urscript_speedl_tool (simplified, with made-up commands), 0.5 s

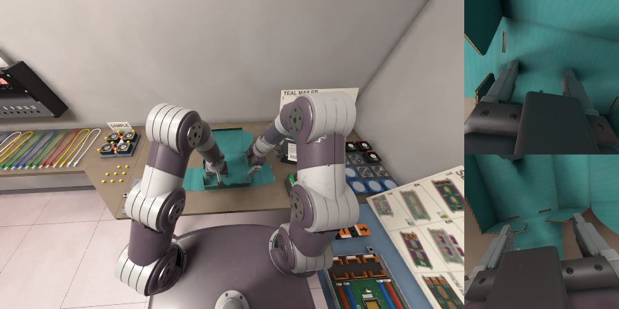R 84 613 426, -25 96 15, -8 -17 98, 92. L -72 679 397, -2 98 20, 99 0 10, 70. Base. Head -5 52. Camera 1546, 0 79 62, 100 0 0

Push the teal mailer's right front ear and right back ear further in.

right: speedl(in_tool([-0.002, -0.022, 0.008, 0.13, 0.00, 0.04]), a=5)
right: rq_move(89)
left: speedl(in_tool([-0.001, 0.000, 0.000, 0.00, 0.00, 0.00]), a=5)
left: rq_move(64)
set_base([0.000, 0.000, 0.000])
set_head([0.00, 0.00])
